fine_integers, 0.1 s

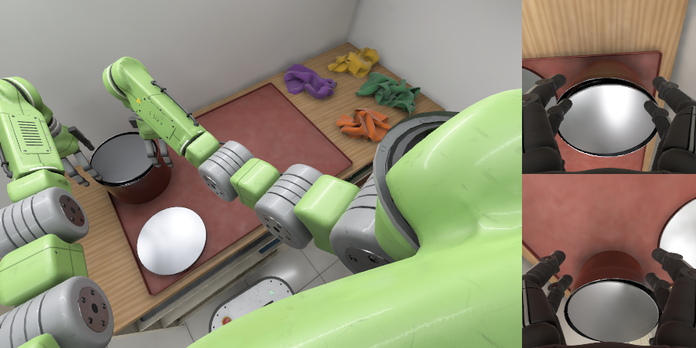R 627 -1 169, 0 0 -100, -91 41 0, 108, tips 18 -62 147, 18 62 146, -18 59 147, -18 -60 147. L 682 220 172, 0 0 -100, 100 -1 0, 108, tips 18 62 147, 18 -62 147, -18 -60 147, -18 58 147. Base. Head -30 60. Camera 94 -30 784, 43 -25 -87, -50 -87 0
62696,-70,16865,-16995,26403,-4,10797,1846,-6226,14663,1842,6171,14638,-1842,5906,14737,-1842,-6035,14696,68220,22027,17218,22296,22065,-21,10823,1842,6231,14660,1842,-6191,14675,-1842,-5953,14712,-1842,5837,14748,0,0,0,-5233,10484

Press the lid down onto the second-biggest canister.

61496,-4150,16855,-17009,26443,29,10858,1846,-6272,14649,1842,6202,14632,-1842,6206,14637,-1842,-6208,14661,68185,18076,17197,22316,22068,-16,10852,1842,6241,14655,1842,-6223,14669,-1842,-6236,14665,-1842,6174,14680,0,-24,-2,-5230,10482
